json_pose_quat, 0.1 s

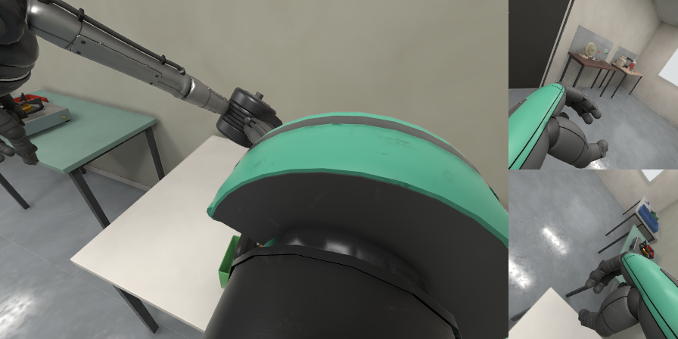R 472 -200 438, 7 -8 -99, 98 20 6, 31, tips 15 24 125, 23 70 125, 6 70 126, -10 40 66, -21 39 59. L 509 390 385, 89 -27 -37, -36 -92 -19, 31, tips 15 -24 124, 24 -69 125, 6 -70 125, -10 -41 66, -22 -39 60. Base. Head -69 37. Camera 54 -81 633, 26 -74 -62, -93 -36 5
{"right": {"position": [0.472, -0.200, 0.438], "rotation": [0.053, 0.632, 0.773, -0.007], "gripper": 0.031, "thumb": [0.015, 0.024, 0.125], "index": [0.023, 0.070, 0.125], "middle": [0.006, 0.070, 0.126], "ring": [-0.010, 0.040, 0.066], "little": [-0.021, 0.039, 0.059]}, "left": {"position": [0.509, 0.390, 0.385], "rotation": [0.026, 0.803, -0.204, 0.559], "gripper": 0.031, "thumb": [0.015, -0.024, 0.124], "index": [0.024, -0.069, 0.125], "middle": [0.006, -0.070, 0.125], "ring": [-0.010, -0.041, 0.066], "little": [-0.022, -0.039, 0.060]}, "base": [0.000, 0.000, 0.000], "head": [-1.201, 0.650]}

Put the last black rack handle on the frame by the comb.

{"right": {"position": [0.466, -0.257, 0.417], "rotation": [0.029, 0.681, 0.732, -0.027]}, "left": {"rotation": [0.025, 0.803, -0.204, 0.559], "gripper": 0.030, "little": [-0.021, -0.039, 0.060]}}
